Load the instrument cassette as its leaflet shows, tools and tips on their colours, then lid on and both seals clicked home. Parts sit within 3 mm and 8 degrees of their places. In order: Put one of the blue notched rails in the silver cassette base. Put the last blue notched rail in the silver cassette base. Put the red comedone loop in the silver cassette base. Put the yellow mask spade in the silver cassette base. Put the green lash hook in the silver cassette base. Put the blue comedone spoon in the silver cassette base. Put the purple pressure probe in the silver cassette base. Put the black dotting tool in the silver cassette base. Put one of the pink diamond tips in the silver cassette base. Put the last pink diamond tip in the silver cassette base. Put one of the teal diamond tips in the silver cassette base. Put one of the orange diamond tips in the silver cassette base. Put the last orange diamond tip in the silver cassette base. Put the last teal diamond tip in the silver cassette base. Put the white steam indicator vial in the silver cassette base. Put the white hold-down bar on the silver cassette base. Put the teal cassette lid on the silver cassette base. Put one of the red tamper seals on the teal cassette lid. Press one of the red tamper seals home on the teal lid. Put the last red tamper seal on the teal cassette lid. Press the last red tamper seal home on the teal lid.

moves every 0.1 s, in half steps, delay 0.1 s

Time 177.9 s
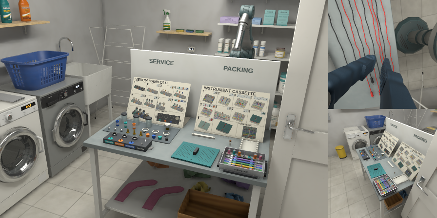C522 R645669786500600501576500565016e671526833

B506517496
B504512497
B503508498
hold
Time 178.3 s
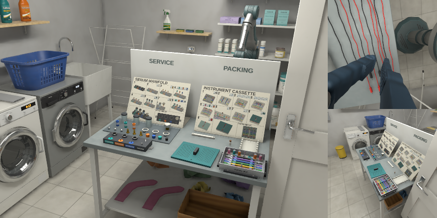C522 R651669784500600501577500564016e678526830

hold
hold
hold
hold
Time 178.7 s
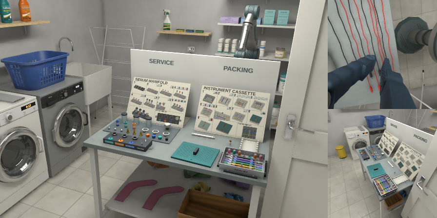C522 R651669784500600501577500564016e679526830

R503504479500508500503
R505508450500516500500
R507516418500526500500
R509520395499534499500
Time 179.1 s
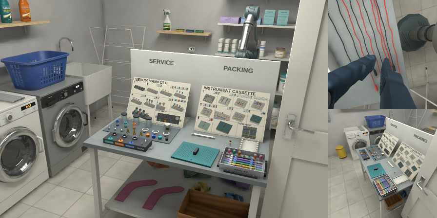C522 R652670776500600501582500557019e679528826

R511522381499538499500
R509520376499538499500
R511520375494540497500
R511520375491540495500
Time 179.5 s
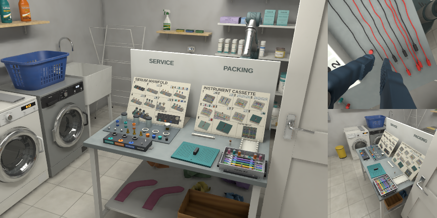C522 R653674751500600501595499533019e677537811

R512522373487540491500
R511522372484540488500
R509520371478540486500
R509518371472540486500
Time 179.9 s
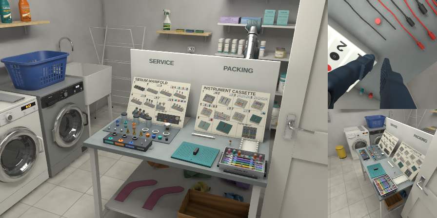C522 R655679723506600492600494503019e676550797

R509518371468540485500
R510518369464540486500
R508520372464538489500
R507522382466536490500
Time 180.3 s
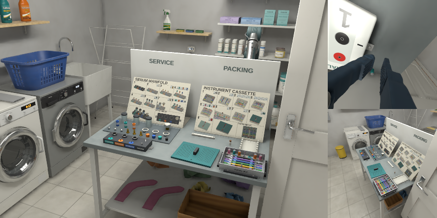C522 R657683696510594469596482477019e675562788

R503524413473526494500
R500522449480516498500
R500512476489508501500
hold
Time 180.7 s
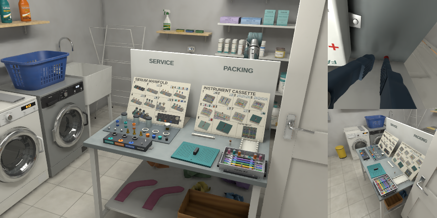C522 R658688679507588453590474465019e676572782

hold
hold
R493508499499498501500
R487516494500496503500
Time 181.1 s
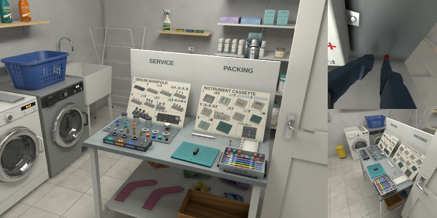C522 R658689679506588452590474465019e676573782

R483522492500494503500
R483522492500494503500
R484520494500494503500
R487516494500496503500
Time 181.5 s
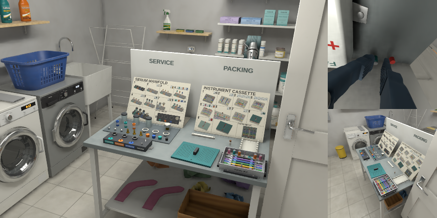C522 R654693677507588453592476468019e674578780

R491510498
hold
hold
hold
R504512498500498500500
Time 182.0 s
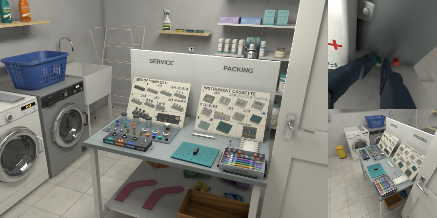C522 R653695676507588453592477470019e673581779

R505522494
R504524493
R501514493500500500500
hold
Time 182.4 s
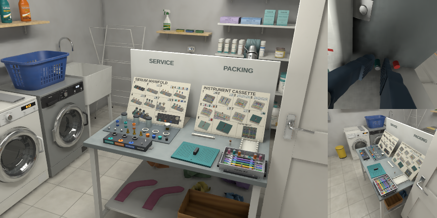C522 R653698675507588453593477470019e673584778

R500502500
hold
R500500503
R500500503500500500492
hold
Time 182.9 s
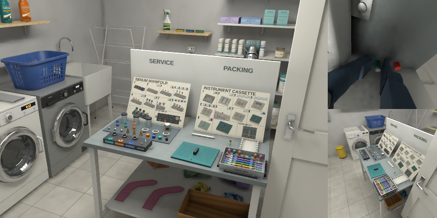C522 R653699674507588454593477470019e672586777

hold
hold
R503500503
R507496507
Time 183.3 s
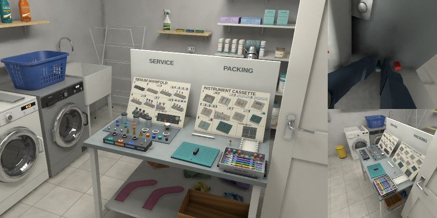C522 R653699674507588454593477470013e672586777

R513492515
R521492527
R530498538
R536500544
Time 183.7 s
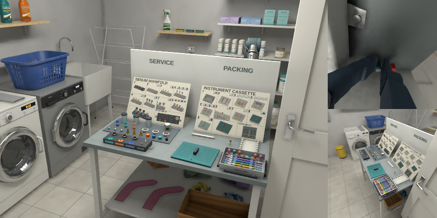C522 R656698678507588453593477470013e674582778

R538500545
R533500544501500501500
R526500537
R515500522
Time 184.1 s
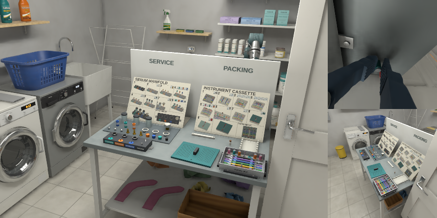C522 R664698687507588453593477470013e677574781

hold
hold
hold
R500506503
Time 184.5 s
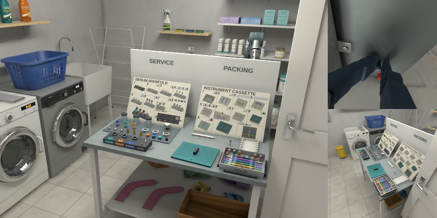C522 R665698688507588454593477470013e678572781

R501510501
hold
hold
hold
R500500503500500500506
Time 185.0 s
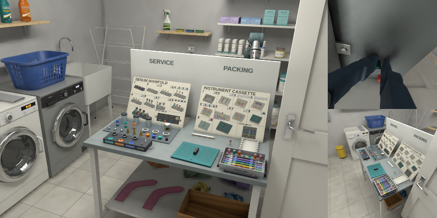C522 R665699688507588454593477470013e678573781

hold
hold
hold
R500492506
R502480513
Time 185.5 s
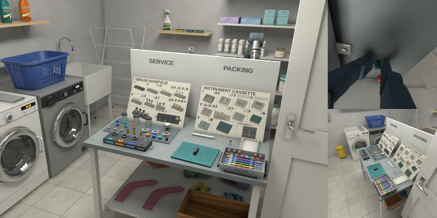C522 R665699688507588454593477470019e678573781

R502474515
R501478514
R500484506506496500500
R504488498517490502500
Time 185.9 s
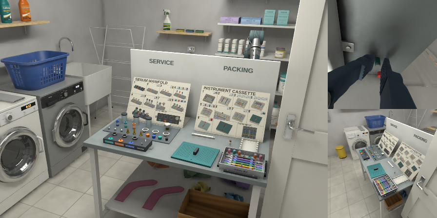C522 R665695690507588454593477470019e678568783

R504490496526486504500
R503494494533480508500
R501496490546474512500
R498500490549474517500
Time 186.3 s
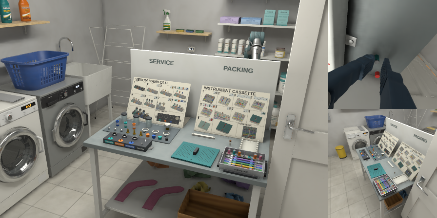C522 R665693689508595470596485477019e679572781

R497504494539480516500
R500506497523488510500
R500504500510494504500
hold
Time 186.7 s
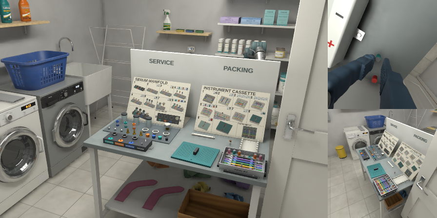C522 R664693688500600499599500488019e682589774

hold
hold
hold
R497516506
R495530509
